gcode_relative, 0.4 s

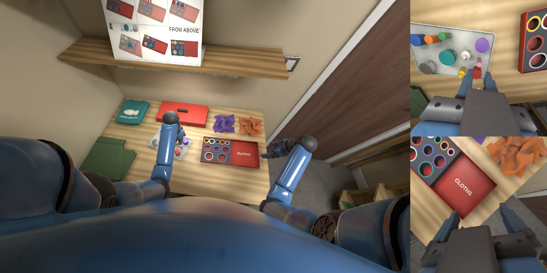R 480 -309 128, 24 35 -90, 82 -57 0, 94. L 471 225 117, 0 0 -100, -37 -93 0, 28. Base. Camera 97 9 856, 50 7 -86, 14 -99 0

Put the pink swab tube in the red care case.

T2 G91 G1 X1.4 Y-1.1 Z-5.2
